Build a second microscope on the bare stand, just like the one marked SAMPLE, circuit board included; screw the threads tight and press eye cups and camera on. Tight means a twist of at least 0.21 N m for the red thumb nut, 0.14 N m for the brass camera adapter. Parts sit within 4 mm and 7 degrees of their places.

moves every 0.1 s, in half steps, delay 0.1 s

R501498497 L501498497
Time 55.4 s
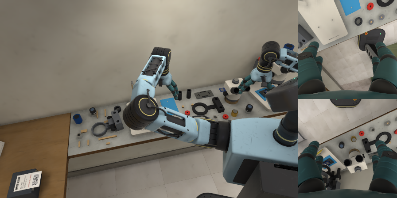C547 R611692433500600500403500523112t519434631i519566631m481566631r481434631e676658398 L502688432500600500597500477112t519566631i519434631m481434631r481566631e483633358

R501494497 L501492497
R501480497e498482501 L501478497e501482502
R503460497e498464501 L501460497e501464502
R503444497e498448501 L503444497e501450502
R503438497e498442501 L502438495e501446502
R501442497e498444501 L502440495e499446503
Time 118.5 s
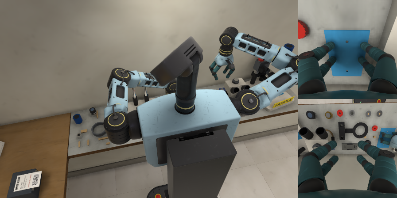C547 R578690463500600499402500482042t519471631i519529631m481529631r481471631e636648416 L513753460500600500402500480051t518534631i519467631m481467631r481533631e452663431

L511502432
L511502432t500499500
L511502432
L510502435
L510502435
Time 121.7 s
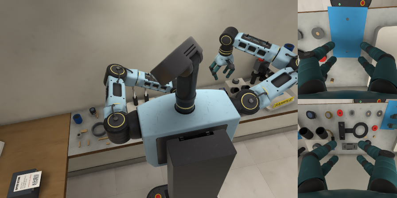C547 R577690463500600499402500482042t519471631i519529631m481529631r481471631e636648416 L518743441500600499401500487051t518534631i519467631m481467631r481533631e449657430

L499502503
hold
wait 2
L499504498
L499510498
L497522499
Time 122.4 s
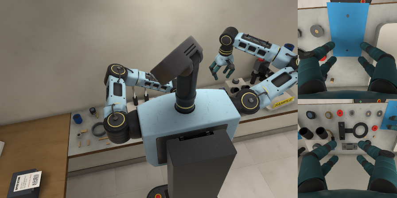C547 R578690463500600499402500482042t519471631i519529631m481529631r481471631e636648416 L518744442500600500401500488051t518534631i519467631m481467631r481533631e450657431

L497532499502502499500
L497540499
L499542498
L499534498
L499524496
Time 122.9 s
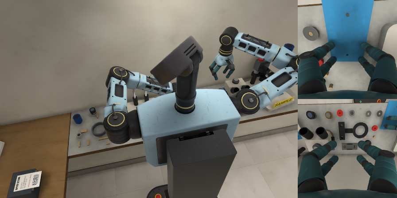C547 R578690463500600499402500482042t519471631i519529631m481529631r481471631e636648416 L518751442500600500401500488051t518534631i519467631m481467631r481533631e451660431

L499512496
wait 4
L497500499500500500500t500499500
hold
L499500496i500500499
L500502494
L500500487
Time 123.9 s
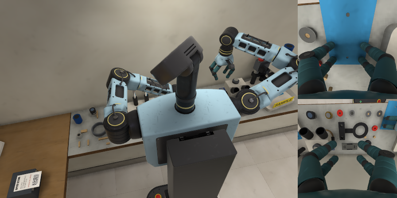C547 R578690463500600499402500482042t519471631i519529631m481529631r481471631e636648416 L518753442500600500401500488050t518533631i519467631m481467631r481533631e451662431

L502500478500498500500
L503500467500496500500i500500501
L505500456500492500500
L506500447499490498500
L506502447499490498500
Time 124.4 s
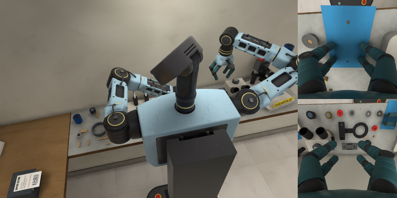C547 R578690463500600499402500482042t519471631i519529631m481529631r481471631e636648416 L519753439500600500401500487050t518533631i519467631m481467631r481533631e452662431

L505502451
L503502463500496500500
L503502473
L501502485t500501500
hold
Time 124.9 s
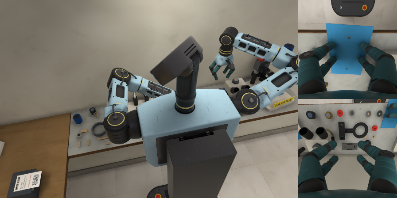C547 R578690463500600499402500482042t519471631i519529631m481529631r481471631e636648416 L520753430500600500402501482050t518533631i519467631m481467631r481533631e452663431

hold
hold
Li500499499
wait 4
L499502496500498500500i500501500
L500502496i500501501
L502502493500494500500
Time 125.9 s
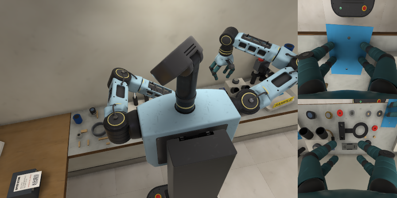C547 R578690463500600499402500482042t519471631i519529631m481529631r481471631e636648416 L520753429500600500402500482051t518533631i519466630m481467631r481533631e453663431

L504502492499494498500
L504502492499494498500
L504502492499494498500i500499500
Lt501500501
L502502495500496500500
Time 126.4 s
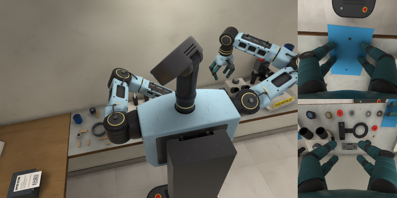C547 R577690463500600499402500482042t519471631i519529631m481529631r481471631e636648416 L521753428500600500402500478050t518533631i519468631m481467631r481533631e453663431

hold
Lt500499500
L499502496
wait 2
L499490498
L499480498
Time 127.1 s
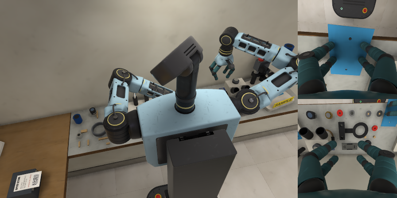C547 R577690463500600499402500482042t519471631i519529631m481529631r481471631e636648416 L521753427500600500403500476051t519533631i519467631m481467631r481533631e453663431

L498462505502504499500
L495450515502508499500
L489452534500512500500
L486464550500514500500
L485480552500512500500
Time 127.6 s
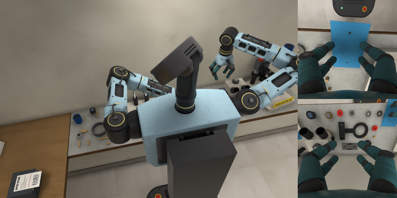C547 R578690463500600499402500482042t519471631i519529631m481529631r481471631e636648416 L521747429500600501402501479050t519533631i519467631m481467631r481533631e451660431

L488490543
L492496524500504500500
hold
hold
hold
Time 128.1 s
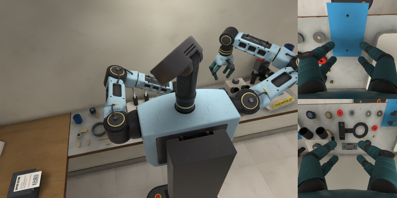C547 R577690463500600499402500482042t519471631i519529631m481529631r481471631e636648416 L519744437500600500401500485050t519533631i519467631m481467631r481533631e449659430

hold
L499504498
L499510498
L499522498
L499532498
L499538498e509516501
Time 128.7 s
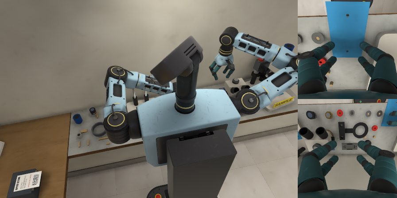C547 R578690463500600499402500482042t519471631i519529631m481529631r481471631e636648416 L519746438500600500401500485050t519533631i519467631m481467631r481533631e449659430

L499540496
L499534498
L499524498
hold
hold
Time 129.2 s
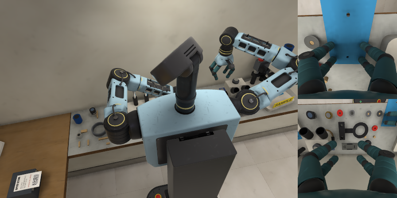C547 R578690463500600499402500482042t519471631i519529631m481529631r481471631e636648416 L519753438500600500401500485050t519533631i519467631m481467631r481533631e451663431

hold
Lt500501500
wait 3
L499502496
L499502492
L500502487t500501499
L502500478
L503500467
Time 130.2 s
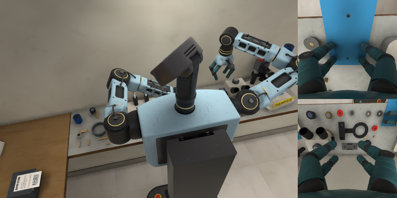C547 R578690463500600499402500482042t519471631i519529631m481529631r481471631e636648416 L519753437500600500401500485051t519533631i519467631m481467631r481533631e451663431

L504502460
L506502459t500499501
L505502466
L503502473
Li500501500
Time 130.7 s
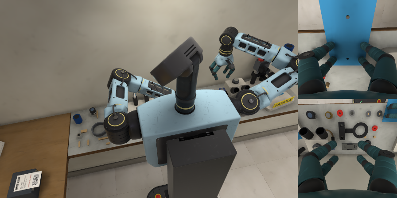C547 R578690463500600499402500482042t519471631i519529631m481529631r481471631e636648416 L520753431500600500401500485051t519533631i519467631m481467631r481533631e452664431

hold
hold
Lt500501500
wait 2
L499492498
L499484496500504500500
L499474496502516499500
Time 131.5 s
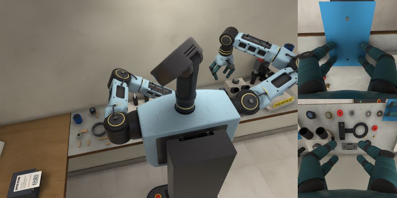C547 R578690463500600499402500482042t519471631i519529631m481529631r481471631e636648416 L521753429500600500401500485050t519533631i519467631m481467631r481533631e452664431

L499468496502532499500
L500470494502556499500i500499500
L500474489500578500500
L500480483500596500500e503480501
L501484480500604500500t500506500i500494500m500494500r500506500e504476500
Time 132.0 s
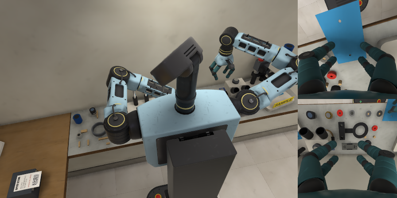C547 R578690463500600499402500482042t519471631i519529631m481529631r481471631e636648416 L521748428500600501402500518051t519533631i519467631m481467631r481533631e451660431

L501488478500608500500t500518500i500482500m500482500r500518500
L503492480500610500500t500525500i500474500m500473500r500526500
L501492480500610500500
L501494480500610500500
L501496480500610500500e511488500
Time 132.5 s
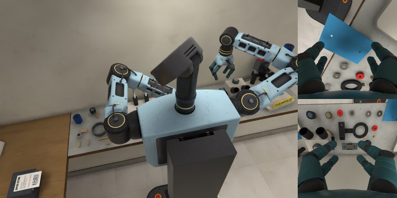C547 R578690463500600499402500482042t519471631i519529631m481529631r481471631e636648416 L521746424501600500441500581100t519558631i519443631m481443631r481557632e453657431

L501498480503610501500e515484501
L501498480503610501500
L501498478502610499500
L501498478500610500500
L501500478500610500500
